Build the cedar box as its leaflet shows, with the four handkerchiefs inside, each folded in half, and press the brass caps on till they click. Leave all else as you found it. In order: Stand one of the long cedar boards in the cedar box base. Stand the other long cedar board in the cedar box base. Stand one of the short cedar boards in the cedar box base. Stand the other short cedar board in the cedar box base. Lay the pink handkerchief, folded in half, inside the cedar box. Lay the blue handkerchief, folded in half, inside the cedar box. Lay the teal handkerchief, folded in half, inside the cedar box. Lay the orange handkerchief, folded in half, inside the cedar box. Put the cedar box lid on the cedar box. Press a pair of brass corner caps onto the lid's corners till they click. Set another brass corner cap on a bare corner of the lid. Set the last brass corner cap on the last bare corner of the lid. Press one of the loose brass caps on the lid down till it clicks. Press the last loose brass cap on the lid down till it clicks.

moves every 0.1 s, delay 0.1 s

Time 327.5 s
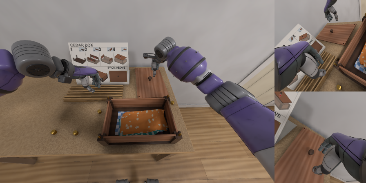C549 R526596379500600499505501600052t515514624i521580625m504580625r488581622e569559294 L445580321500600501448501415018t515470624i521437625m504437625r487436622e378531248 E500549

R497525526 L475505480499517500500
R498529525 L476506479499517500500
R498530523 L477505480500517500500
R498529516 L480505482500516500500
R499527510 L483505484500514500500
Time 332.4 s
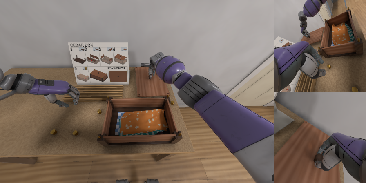C549 R525615392500600500505500600021t515529624i521566625m504565626r488559621e550558298 L427585304500600500415500447018t515470624i521437625m504437625r487436622e374530227 E500549

R500485500
R500487500
R500489500
R500491500
R500492500
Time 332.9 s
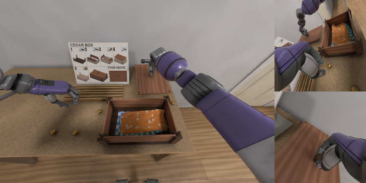C549 R525610392500600500505500600021t515529624i521566625m504565626r488559621e552557298 L427585304500600500415500447018t515470624i521437625m504437625r487436622e374530227 E500549

R500494500
hold
hold
hold
R500496499
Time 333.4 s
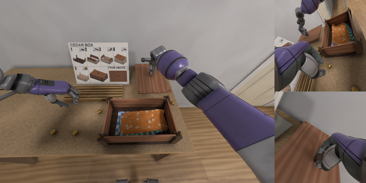C549 R525609392500600500505500600021t515529624i521566625m504565626r488559621e553556298 L427585304500600500415500447018t515470624i521437625m504437625r487436622e374530227 E500549

R500492499
R500489499
R499486499
R499483498
R499479498e509493501
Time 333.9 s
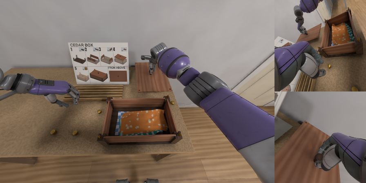C549 R525602391500600500505500600021t515529624i521566625m504565626r488559621e555555298 L427585304500600500415500447018t515470624i521437625m504437625r487436622e374530227 E500549

R500475497e510491502
R500473496e509491501
R498473493e510493500
R497475490
R497478485500498500500
